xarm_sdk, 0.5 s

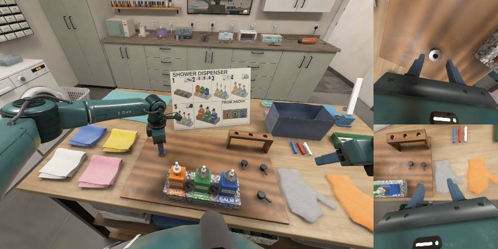R 404 -330 241, 43 6 -90, 16 -99 2, 55. L 530 185 66, -2 0 -100, -94 -33 2, 54. Base. Camera 112 12 578, 74 11 -66, 14 -99 0
right.set_servo_cartesian([404.0, -330.0, 241.2, 178.9, -25.6, 9.9])
right.set_gripper_position(427)
left.set_servo_cartesian([529.9, 184.9, 65.6, 178.7, 0.6, -70.8])
left.set_gripper_position(419)
base.move(0.0, 0.0, 0.0)

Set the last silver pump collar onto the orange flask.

right.set_servo_cartesian([404.0, -329.9, 241.1, 178.9, -25.7, 9.8])
left.set_servo_cartesian([529.3, 185.3, 34.6, 179.7, -0.1, -69.9])
